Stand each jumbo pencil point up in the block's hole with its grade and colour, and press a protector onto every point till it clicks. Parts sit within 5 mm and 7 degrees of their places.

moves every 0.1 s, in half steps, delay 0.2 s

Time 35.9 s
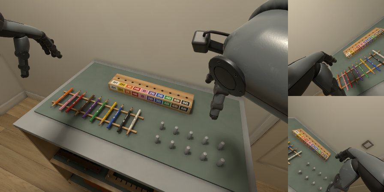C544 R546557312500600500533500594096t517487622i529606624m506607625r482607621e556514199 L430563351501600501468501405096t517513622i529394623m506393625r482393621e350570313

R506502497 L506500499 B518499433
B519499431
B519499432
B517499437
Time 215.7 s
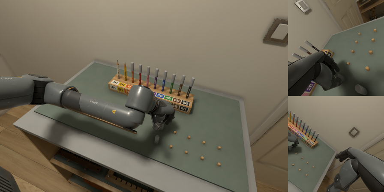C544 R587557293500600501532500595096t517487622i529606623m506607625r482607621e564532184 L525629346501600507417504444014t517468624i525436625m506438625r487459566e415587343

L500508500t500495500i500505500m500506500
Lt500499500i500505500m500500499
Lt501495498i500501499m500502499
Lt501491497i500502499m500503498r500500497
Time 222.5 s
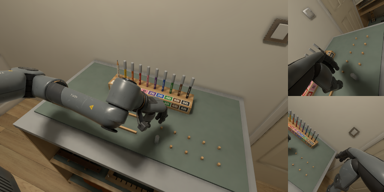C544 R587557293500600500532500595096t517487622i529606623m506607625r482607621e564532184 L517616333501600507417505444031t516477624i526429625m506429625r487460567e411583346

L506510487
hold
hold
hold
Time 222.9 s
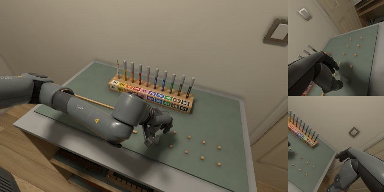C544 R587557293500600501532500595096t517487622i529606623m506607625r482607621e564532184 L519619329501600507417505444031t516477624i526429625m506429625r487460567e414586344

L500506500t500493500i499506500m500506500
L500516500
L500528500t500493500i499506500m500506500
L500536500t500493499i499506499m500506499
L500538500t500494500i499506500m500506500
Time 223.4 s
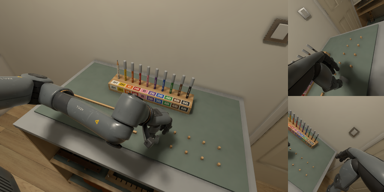C544 R587557293500600501532500595096t517487622i529606623m506607625r482607621e564532184 L519622329501600507417505444021t516471624i525434625m506434625r487460567e413587343

L500536500t500494500i499506500m500506500
L500526498t500495500i500505500m500505500
L500516498t501500500i500501500
Lt501494498i500502499m500502499
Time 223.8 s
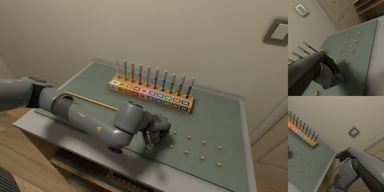C544 R587557293500600501532500595096t517487622i529606623m506607625r482607621e564532184 L519630329501600507417505444009t516466624i525440625m506440625r487460567e412589342

Lt501491497i500503499r500500497
L500504500
Li500504499m500502499r500500497
Lt501493498m500503499r500500497
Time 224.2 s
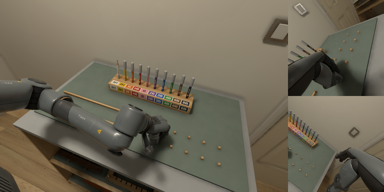C544 R587557293500600501532500595096t517487622i529606623m506607625r482607621e564532184 L519631329501600507417505444007t516464624i525441625m506441625r487460565e412589341

L498502500r500500497
L498496500
L498486502r500500497
L492468513
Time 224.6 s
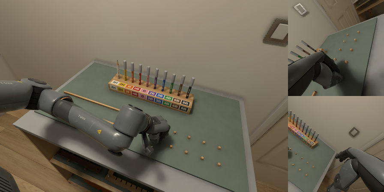C544 R587557293500600501532500595096t517487622i529606623m506607625r482607621e564532184 L519631329501600507417505444007t516464624i525441625m506441625r487459561e412589341

L482454527e481472521
L467442550r500499499e462458526
L456434568e445450525
L446432581e433442523
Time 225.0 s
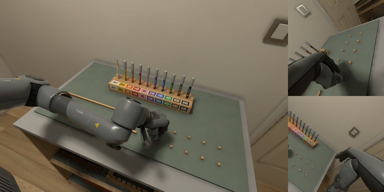C544 R587557293500600501532500595096t517487622i529606623m506607625r482607621e564532184 L517623333501600507417505444007t516464624i525441625m506441625r487459559e408584345

L441434590e426434518
L439436592e425430510
L438442595e428426503
L436450597
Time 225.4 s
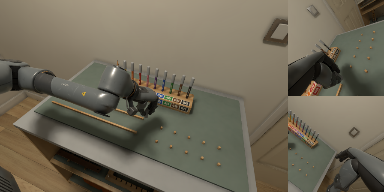C544 R587557294500600501532500595096t517487622i529606623m506607625r482607621e564532184 L505608352501600507417505444007t516464624i525441625m506441625r487459558e392570349

L435456601
L433462603
L431468606
L433470605
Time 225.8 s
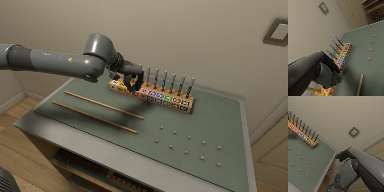C544 R587557293500600501532500595096t517487622i529606623m506607625r482607621e564532184 L490597374501600507417505444007t516464624i525441625m506441625r487459558e377554347

L433470605
L439472604
L451476601
L467482590
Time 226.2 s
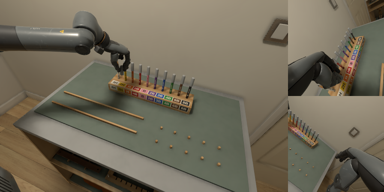C544 R587557293500600501532499595096t517487622i529606623m506607625r482607621e564532184 L475591397501600507417505444007t516464624i525441625m506441625r487459558e372544344

L483492573
L498498553
L505500532
L504500514
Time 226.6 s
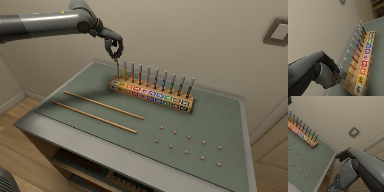C544 R587557294500600501532500595096t517487622i529606623m506607625r482607621e564532184 L469587415501600507417504444007t516464624i525441625m506441625r487459558e376547347

hold
hold
hold
L502506500
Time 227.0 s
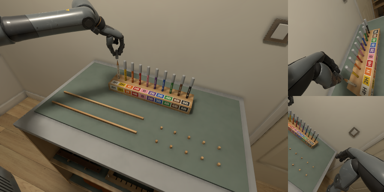C544 R587557293500600501532500595096t517487622i529606623m506607625r482607621e564532184 L470587418501600507417504444007t516464624i525441625m506441625r487459558e378548348

L502512500502500498500
L500520498
L498524498
L500528500
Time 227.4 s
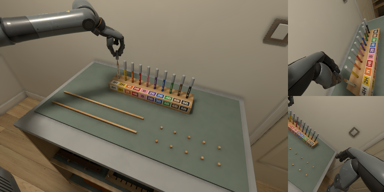C544 R587557294500600501532500595096t517487622i529606623m506607625r482607621e564532184 L470589418502600508417506444007t516464624i525441625m506441625r487459558e377549347

L500526502
L500522500
L500516500
L500508500
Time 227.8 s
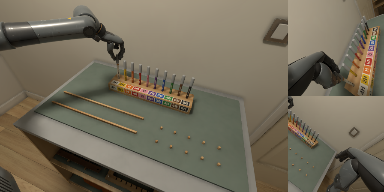C544 R587557294500600501532500595096t517487622i529606623m506607625r482607621e564532184 L470596418502600508417506444007t516464624i525441625m506441625r487459558e377551347

hold
hold
Lt500497499i500502499m500502499
L498498498t500501500i500501500m500501500
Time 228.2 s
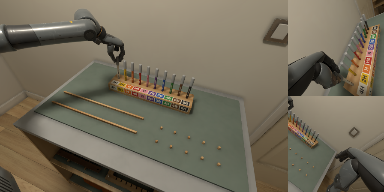C544 R587557293500600501532500595096t517487622i529606623m506607625r482607621e564532184 L470597418502600508417506444007t516464624i525441625m506441625r487459558e377552347

L498492498i500499500m500499500
L500486500t500501500i500498500m500498500
L502476502t500501500i500497500m500497500e503484504
L500472502t500503500i500497500m500496500
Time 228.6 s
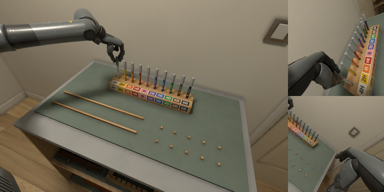C544 R587557294500600501532500595096t517487622i529606623m506607625r482607621e564532184 L470596418502600508417506444009t516466624i525440625m506440625r487459558e377551347

L500476502498500502500t500506500i501494500m500493500r500501503
L500484502t501506500m500496500r500501505
L500492502t501504500i500497500r500501506
Lr500500505
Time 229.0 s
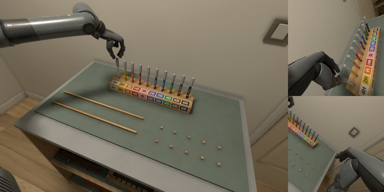C544 R587557293500600501532500595096t517487622i529606623m506607625r482607621e564532184 L470591419501600507417505444018t516470624i525435625m506435625r487459560e378549348

hold
Lr500500502
hold
Lt500496500i500504500m500504500
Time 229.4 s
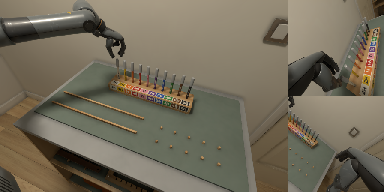C544 R587557293500600501532500595096t517487622i529606623m506607625r482607621e564532184 L470590419501600507417504444022t517473624i525434625m506434625r487460566e378549348

Lt500494500i499506500m500506500
Lt500494500i499506500m500506500
Lt500494500i499507500m500506500
Lt500495500i499507500m500506500
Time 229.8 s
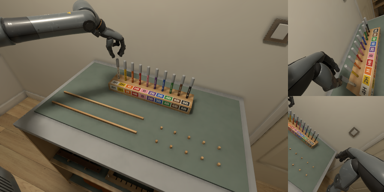C544 R587557294500600501532500595096t517487622i529606623m506607625r482607621e564532184 L470590419501600507417505444014t517469624i525438625m506438625r487460566e378549348

Lt500495500i499507500m500506500
Lt500494499i499506499m500506499
Lt500494499m500505499
L500502500t500495498i500504498
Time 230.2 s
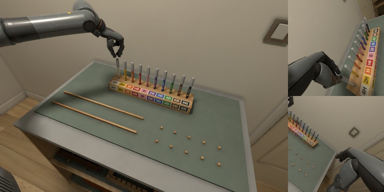C544 R587557293500600501532500595096t517487622i529606623m506607625r482607621e564532184 L470590419501600507417504444001t517463624i524445625m506445625r487460566e378549348

L500514500t502485494i499509496m500507496r500500498
L500528500t502481492i499511496m500508495r500500497
L498530500t501490497i499507498m500504498
L498526502t501499500i500503500m500499501r500500497
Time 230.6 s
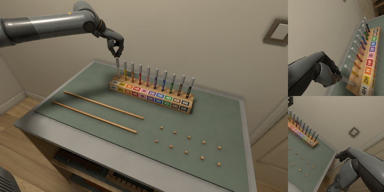C544 R587557293500600501532500595096t517487622i529606623m506607625r482607621e564532184 L470592419501600507417504444000t517458622i524448624m506450623r487460565e378550348

L496536501498500500500t502488496i499509497m500504498r500500497
L494544501t504475488i499516493m500511494
L494544501t506468482i498519490m500515490r500500497
L494540503i498520490m500514491
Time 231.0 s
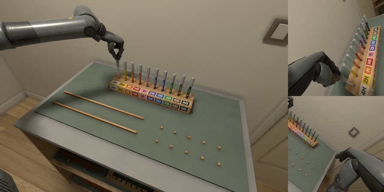C544 R587557292500600501532499595096t517487622i529606623m506607625r482607621e564532184 L470594419502600508417507444000t516457622i524448625m506450623r487460562e378551347

L496522503r500499497
L500504502
L500488502r500499498
L500476502r500499499
